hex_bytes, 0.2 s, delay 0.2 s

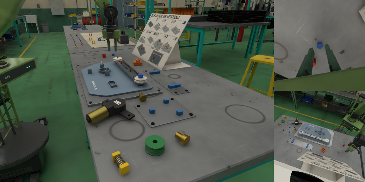R -167 270 1229, 0 100 0, 99 0 -15, 34. Base. Camera 301, 0 42 91, 100 1 0

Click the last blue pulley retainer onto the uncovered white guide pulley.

80580F898800800800AD2800800800
